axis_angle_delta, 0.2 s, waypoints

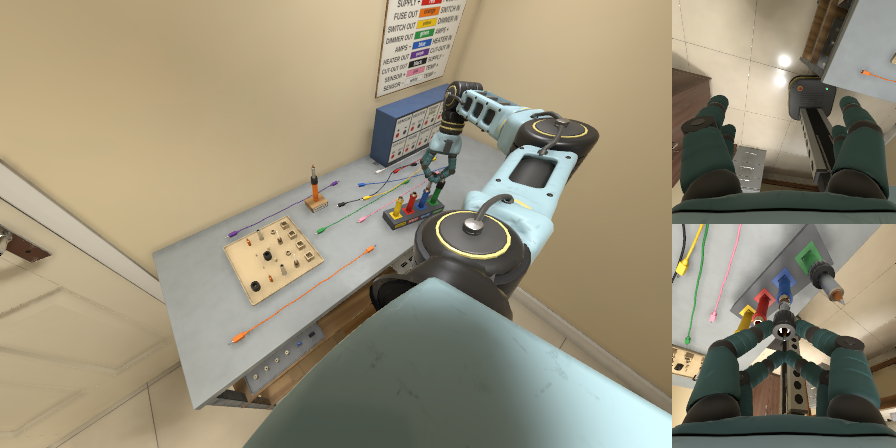R 211 -694 181, -9 23 -97, -93 -37 0, 17, tips 18 -16 131, 19 17 130, -19 6 127, -19 -5 127. L 391 268 328, 0 0 -100, 0 -100 0, 112, tips 19 66 131, 19 -66 131, -19 -66 131, -19 66 131. Base. Head -52 50. Camera 100 -62 619, 40 -51 -76, -78 -62 0

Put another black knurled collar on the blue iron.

right position: 0.0 0.1 -0.5; rotation: -0.01 1.00 -0.02 0.6; gripper: 0.2; thumb: 0.0 1.4 -0.6; index: 0.0 -2.2 -0.9; middle: 0.0 -1.1 -0.5; ring: 0.0 1.0 -0.5
left position: 0.0 0.0 0.0; rotation: -0.71 -0.70 -0.06 0.1
base: 0.0 0.0 0.0
head: 0.1 0.0
